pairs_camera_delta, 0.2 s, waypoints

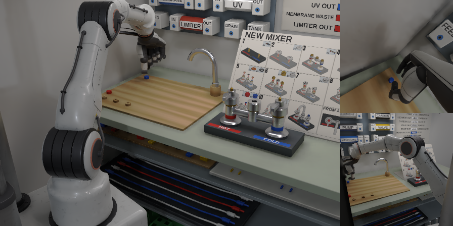R -95 -176 1641, 4 90 43, 15 -43 89, 18, tips 24 39 155, 24 94 156, 9 62 106, -14 57 94, -30 55 85. Base. Camera 587, -4 -90 -43

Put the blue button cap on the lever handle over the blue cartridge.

position x=+1 y=+2 z=+1 grip=-1 thumb thumb_x=+0 thumb_y=+0 thumb_z=+0 index index_x=+0 index_y=+0 index_z=+0 middle middle_x=+0 middle_y=+0 middle_z=+0 ring ring_x=+0 ring_y=+0 ring_z=+0 little little_x=+1 little_y=+0 little_z=+0 | base forward=+0 left=+0 turn_left=+0.0
